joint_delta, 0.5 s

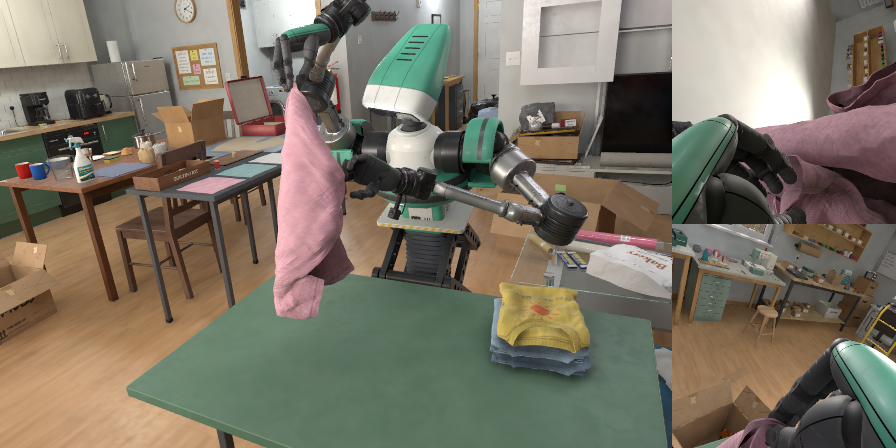R joints 149 2 -90 47 66 -100 80, 622 -51 572, 45 -1 -89, 67 -66 34, 0, tips 13 36 125, 17 50 125, 5 49 126, -13 47 122, -28 49 109. L joints 68 47 -58 133 -18 -41 18, 551 15 340, 100 -4 -4, 1 85 -53, 19, tips 15 -30 124, 21 -65 125, 4 -64 125, -12 -65 122, -28 -67 109. Torso joints 168. Base. Camera 1428 480 628, -82 -47 -34, -47 88 -9

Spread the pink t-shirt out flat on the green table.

R500500500501500500501501t504525490i502486494m500493496r500500500l500500500 L505489496470493519506502t500501500i500500500m500500500r500500500l500500500 B500500500
